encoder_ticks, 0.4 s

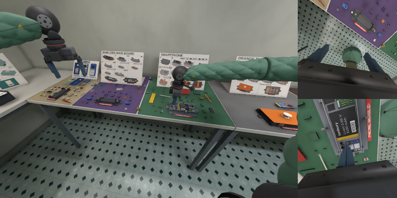R joints 111 60 -115 124 -86 78 -9, 635 -280 47, 0 0 -100, -94 34 0, 0. L joints 111 57 -89 114 -73 102 -122, 670 284 278, 0 0 -100, 0 -100 0, 110. Torso joints 537. Base. Camera 146 -15 487, 78 -14 -62, -17 -98 0
3307,2726,739,3455,1075,2939,1949,0,3307,2701,1031,3340,1221,3206,660,110,537,0,0,2048

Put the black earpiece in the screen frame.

3302,2728,739,3437,1072,2938,1934,0,3307,2701,1031,3340,1221,3206,660,110,537,0,0,2048
